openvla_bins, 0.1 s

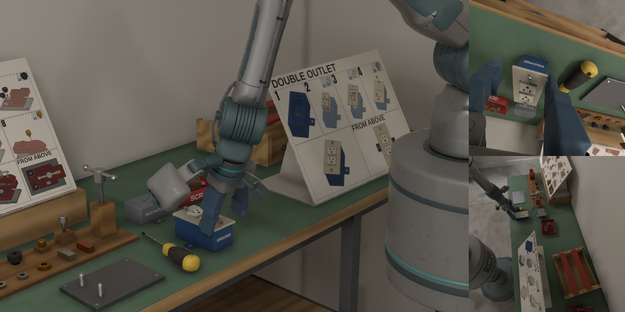R -49 134 1502, -26 79 56, -69 26 -67, 72. Base. Camera 1555, -1 -94 -34

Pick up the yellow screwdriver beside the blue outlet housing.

129 124 125 128 128 128 205 128 128 128
